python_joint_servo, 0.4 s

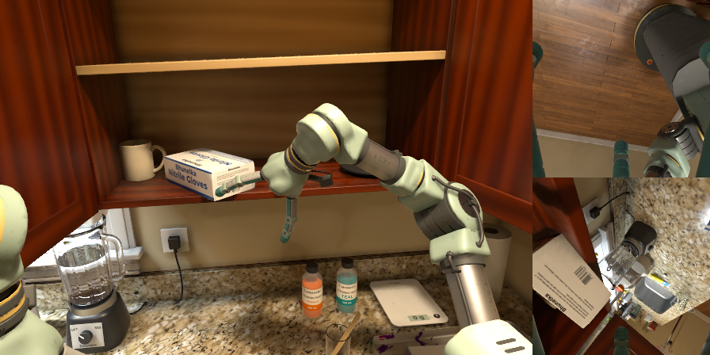R joints 147 39 -100 81 -121 112 69, 543 -282 1392, 71 -8 -70, -25 90 -36, 142, tips 0 -93 140, 81 46 140, -80 47 140. L joints 155 28 -122 74 -95 143 -107, 406 216 1329, 0 0 -100, 0 -100 0, 142, tips 0 82 147, 71 -41 147, -71 -41 147. Torso joints 325. Camera 55 254 1683, 63 -71 -31, -76 -65 -4
right.servo_j([2.560, 0.683, -1.742, 1.421, -2.111, 1.956, 1.209])
right.gripper.move(0.142)
right.move_thumb(0.000, -0.093, 0.140)
right.move_index(0.081, 0.046, 0.140)
right.move_middle(-0.080, 0.047, 0.140)
left.servo_j([2.707, 0.482, -2.124, 1.292, -1.654, 2.502, -1.864])
left.gripper.move(0.142)
left.move_thumb(0.000, 0.082, 0.147)
left.move_index(0.071, -0.041, 0.147)
left.move_middle(-0.071, -0.041, 0.147)
torso.move(0.325)

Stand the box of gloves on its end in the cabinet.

right.servo_j([2.505, 0.757, -1.727, 1.590, -2.136, 1.911, 1.332])
right.move_index(0.080, 0.046, 0.141)
left.servo_j([2.714, 0.473, -2.138, 1.275, -1.654, 2.512, -1.886])
torso.move(0.368)
